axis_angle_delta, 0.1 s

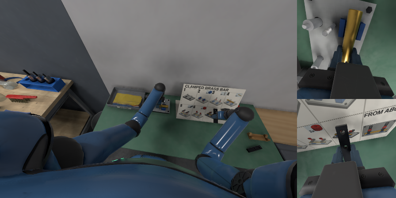R 481 -428 963, 36 0 -93, 1 -100 0, 23. L 564 0 890, 1 0 -100, -100 0 -1, 24. Base. Head 9 54. Camera 103 10 1621, 57 9 -81, 15 -99 0

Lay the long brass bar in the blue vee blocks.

right position: 0.0 0.0 0.1; rotation: -0.17 -0.98 0.02 0.1; gripper: 0.0
left position: -0.1 0.1 0.0; rotation: 0.39 0.77 0.50 0.1; gripper: 4.4
base: 0.0 0.0 0.0
